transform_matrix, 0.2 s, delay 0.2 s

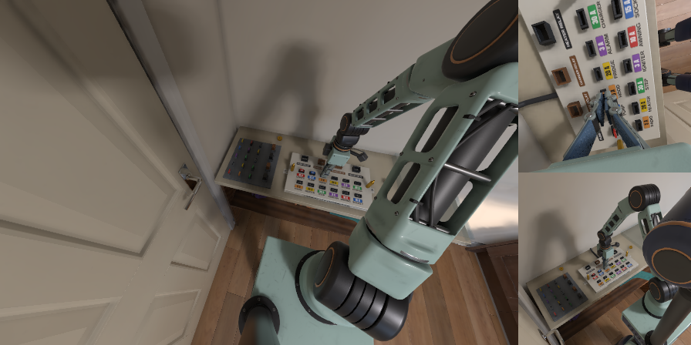R 466 -9 53, 0 0 -100, -100 -3 0, 3. Base. Camera -13 155 701, 52 15 -84, 28 -96 0
matrix: 0.027 -1.000 0.002 0.466 -1.000 -0.027 0.004 -0.009 -0.004 -0.002 -1.000 0.053; gripper: 0.003
base: 0.000 0.000 0.000

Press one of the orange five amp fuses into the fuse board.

matrix: 0.027 -1.000 0.000 0.466 -1.000 -0.027 0.004 -0.009 -0.004 0.000 -1.000 0.054; gripper: 0.014
